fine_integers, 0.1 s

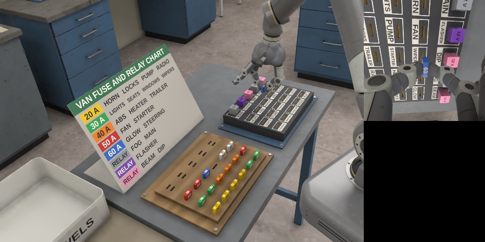R 600 -182 99, 9 4 -100, 94 33 10, 1, tips 0 -12 175, 30 103 173, 0 13 177, -30 103 173. Camera -207 689 799, 69 -43 -58, -58 -81 -9
60025,-18211,9935,17803,25213,1260,139,0,-1214,17468,3034,10286,17349,0,1255,17716,-3034,10288,17348

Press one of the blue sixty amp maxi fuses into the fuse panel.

62041,-23341,9923,17781,25152,1248,0,0,1932,15480,3034,10792,17002,0,-3602,14185,-3034,10796,16999
